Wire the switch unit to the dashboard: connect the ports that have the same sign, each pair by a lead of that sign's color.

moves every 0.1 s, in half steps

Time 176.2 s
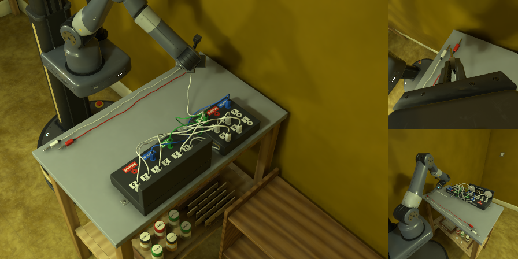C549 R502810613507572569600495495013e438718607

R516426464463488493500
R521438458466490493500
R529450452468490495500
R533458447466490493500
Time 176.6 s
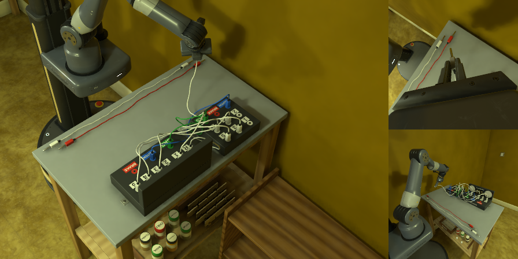C549 R507796604506587548599490505013e434713612

R536468445466490493500
R542476439465490492500
R552488430459488491500
R561494419455488490500
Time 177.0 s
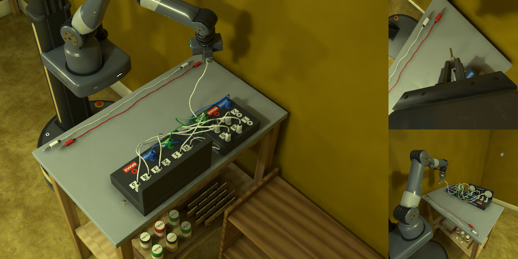C549 R517791591508597523598488516013e437715612

R567498411452486490500
R570500405448486488500
R574500404445484488500
R574498404445484488500
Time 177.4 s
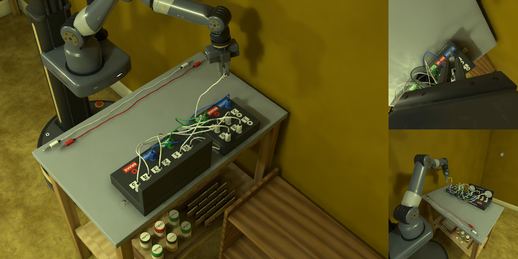C549 R533791570515598487594490531013e446722611

R570500405448486488500
R570502405448486488500
R561508419455486490500
R549518435465490492500
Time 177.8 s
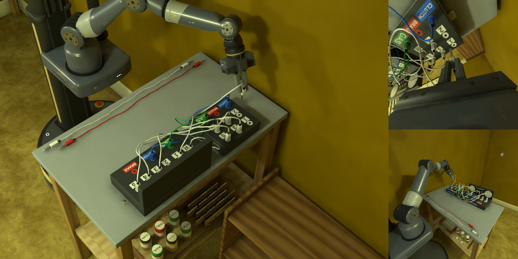C549 R548792551525586456590496544013e455732608

R536534450476494495500
R525550466486496497500
R514554479492496497500
R505550490
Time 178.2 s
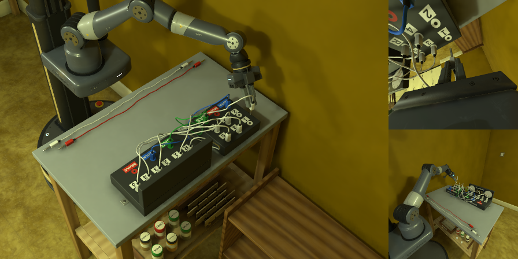C549 R554801543529579446588500547013e460739606

R499538499
R497528500
R497512500
hold
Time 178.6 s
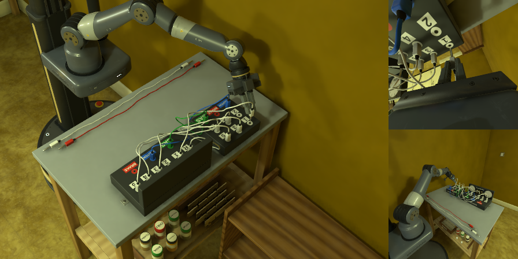C549 R554808542529579446588500548013e461741605

hold
hold
hold
hold
R497502500
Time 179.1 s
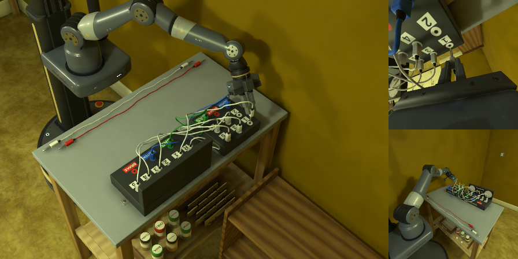C549 R554808542529579446588500548013e461741605

R496508498
R496510498
R497510500
R499512501
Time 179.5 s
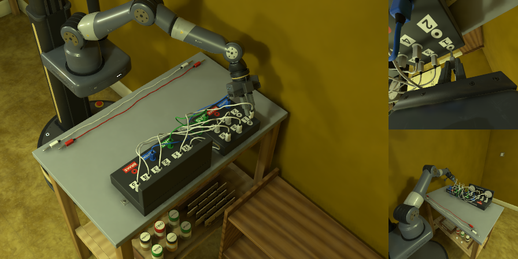C549 R554810542529579446588500548013e461742605

R499514501
R497508500
hold
hold
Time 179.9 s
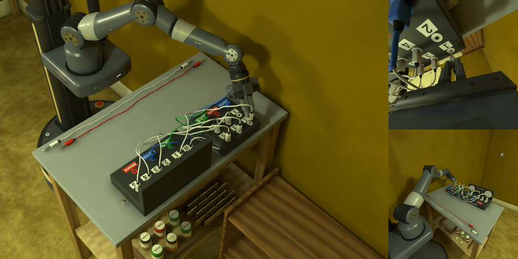C549 R554812542529579446588500548013e461742605

R497508500
R497516500
R497522500
R497526500
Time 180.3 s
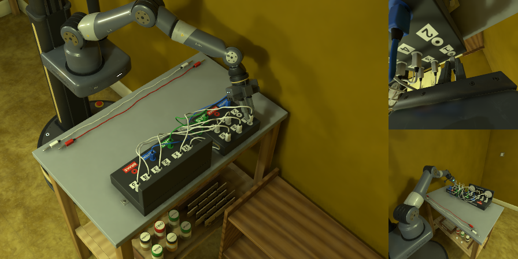C549 R554815542530579446588500548013e462743605

R497528500
R499534499
R499538499
R499536499
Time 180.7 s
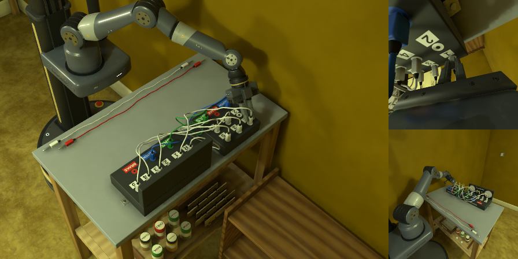C549 R554818542530578445588499548013e463744605

hold
hold
R496518498
R496502498
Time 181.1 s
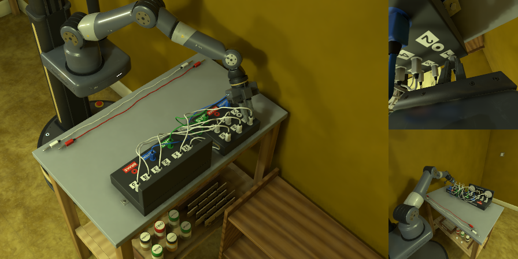C549 R554818542530578445588500548013e463744605

R496496498
R497494500
R497494500
hold
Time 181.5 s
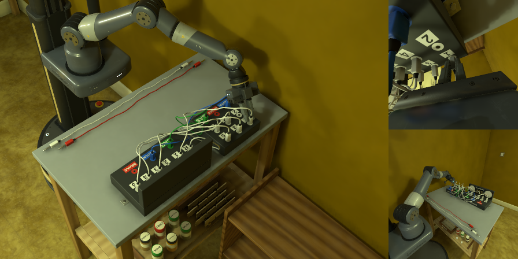C549 R554818542529579446588500548013e462744605

hold
hold
R497494500500500500510
hold
hold
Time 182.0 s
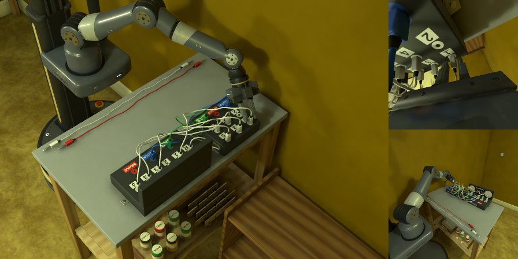C549 R554817542529579446588500548023e462744605

R497500500
R493486510
R483462526
R471442546503502500504
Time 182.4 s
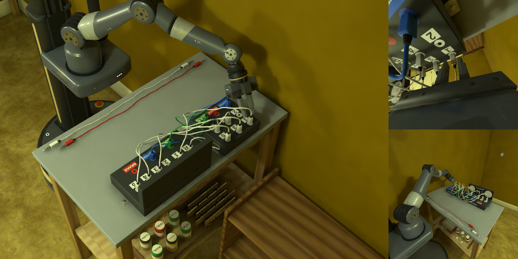C549 R552812546529579446588500547023e461741606

R464438558507506499500
R458442566519510496500
R455454569531518496500
R449466572541524494500
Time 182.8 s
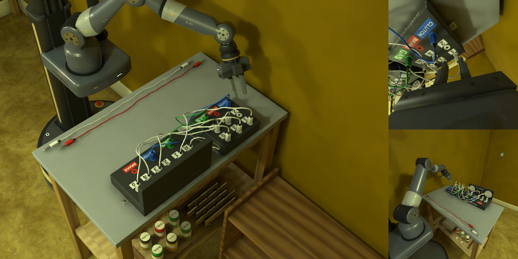C549 R544801560527586457592490537027e452727612

R448478576546528493500
R443486577550530492500
R443496577551530493500
R443500577551530493500
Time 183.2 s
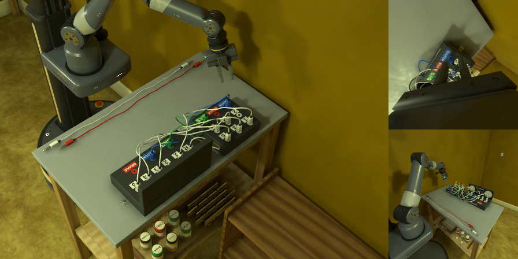C549 R532799577525595484597476510027e443718615

R445502579553530492500
R443502577553532492500
R443502577551532493500
R442500579550530492500
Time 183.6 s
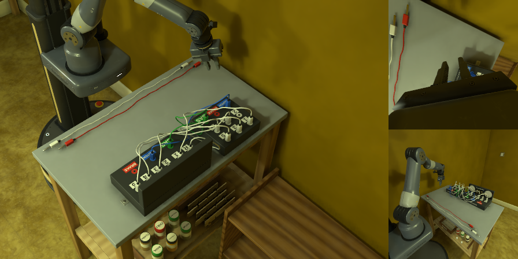C549 R521799594531594513594473478027e432711617

R443500577551530491500
R443502577553532492500
R445504576551530493500
R448508573548530493500
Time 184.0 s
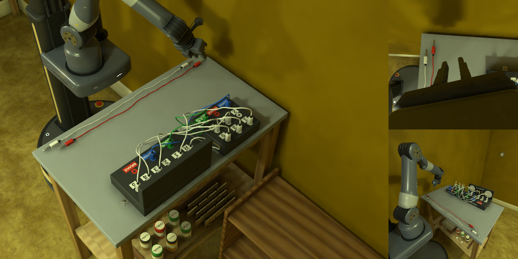C549 R509800611542582539583481448027e422705619

R455516566543526493500
R467528555537522493500
R474542549536520494500
R482552539531518496500
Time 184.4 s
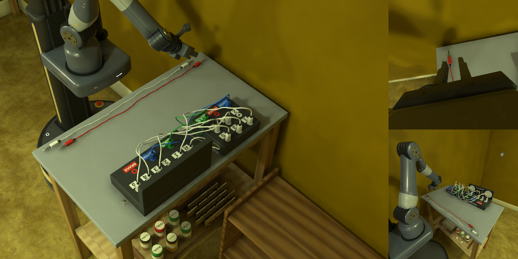C549 R502808623554567551572495431027e419705619

R490562531523514495500
R498560521514508498500
R501548513507504499500
R501530504
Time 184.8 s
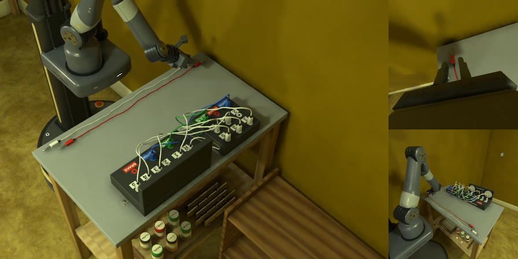C549 R502819627558561554568500427027e429710615

hold
hold
hold
R508512512
R516526523
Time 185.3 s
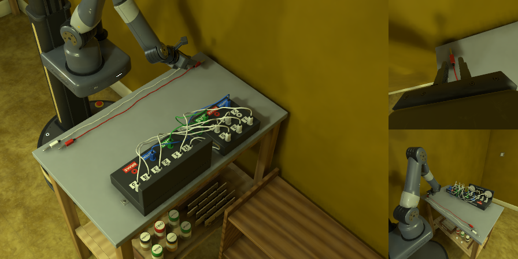C549 R503821628558561554568500427027e432711614

R519534526
R518534522
R514530517
R511524512
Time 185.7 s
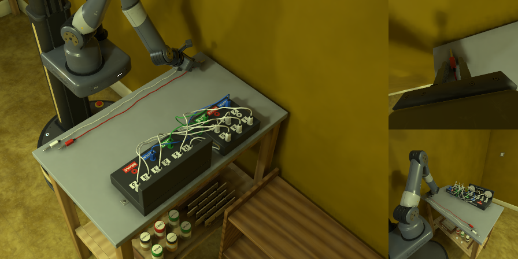C549 R506828633558561554568500427027e439716615

R507518507
R504514504
hold
hold
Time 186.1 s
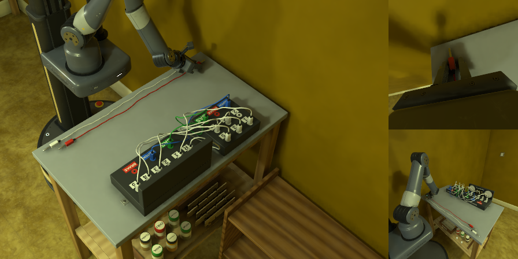C549 R508832634558561554568500427027e442718615

R499500501500500500473
hold
hold
hold
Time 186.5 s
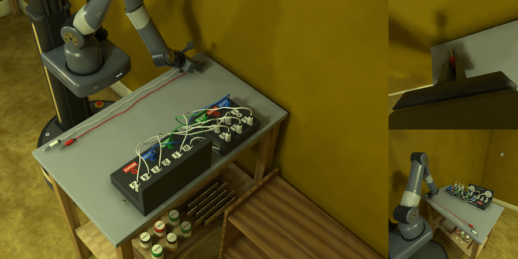C549 R508832635558561554569500427013e442718615

hold
hold
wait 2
R496468496
R492432491496498501500
